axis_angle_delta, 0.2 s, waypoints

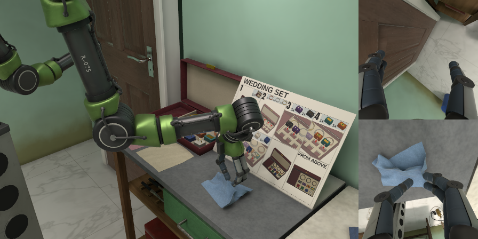R 342 -508 871, -5 -12 -99, -36 -92 13, 20, tips 0 -19 146, 12 18 146, -12 18 147. L 596 220 905, 48 0 -88, -88 0 -48, 126, tips 0 75 145, 12 -74 147, -12 -74 147. Camera -424 -798 1514, 75 46 -47, 51 -86 -4

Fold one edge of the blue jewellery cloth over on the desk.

right position: 1.5 1.9 0.5; rotation: 0.81 0.59 -0.02 0.1; gripper: 2.0; thumb: 0.0 0.0 0.0; index: 0.0 0.0 0.1; middle: 0.0 0.0 0.0
left position: 0.0 0.0 0.0; rotation: -0.40 -0.90 -0.19 0.1
